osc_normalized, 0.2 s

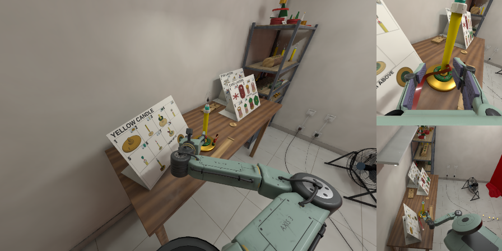R 737 -45 916, 91 -29 -29, -27 -96 12, 60. Base. Camera 243 0 1343, 81 0 -59, 0 -100 0

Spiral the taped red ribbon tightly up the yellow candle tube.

[-0.035, 0.019, 0.081, 0.158, 0.096, 0.035, -0.01, 0.000, 0.000, 0.000]
